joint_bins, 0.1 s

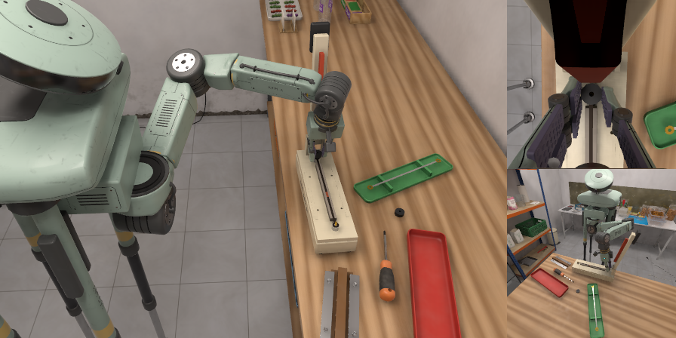R joints -81 111 82 106 -98 -99 -118, 647 258 100, -1 28 -96, 100 4 0, 23. Torso joints 602. Base. Camera 443 -657 889, 2 73 -68, 100 -4 -1

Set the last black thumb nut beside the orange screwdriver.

128 128 128 128 128 128 128 28 128 128 128 128
